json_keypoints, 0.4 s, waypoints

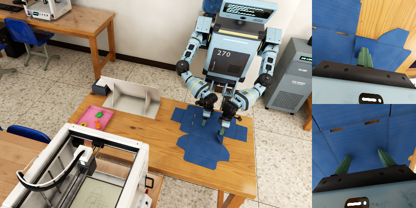R 469 -81 15, 0 -1 -100, -100 2 0, 80. L 589 42 55, 20 -1 -98, 98 -2 20, 0. Base. Camera 1653 -191 1219, -71 -16 -69, -27 96 6
{"right": {"points": [468.9, -80.2, 134.8, 518.8, -82.0, 14.8, 418.9, -80.5, 14.8]}, "left": {"points": [565.6, 43.8, 172.9, 599.2, 42.1, 57.3, 579.6, 42.4, 53.3]}, "base": [0.0, 0.0, 0.000]}

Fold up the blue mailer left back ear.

{"right": {"points": [467.9, -79.7, 122.8, 516.9, -81.4, 2.4, 416.9, -81.0, 3.3]}, "left": {"points": [564.8, 39.0, 176.2, 599.0, 36.5, 60.7, 579.4, 37.4, 56.6]}, "base": [0.0, 0.1, 0.000]}
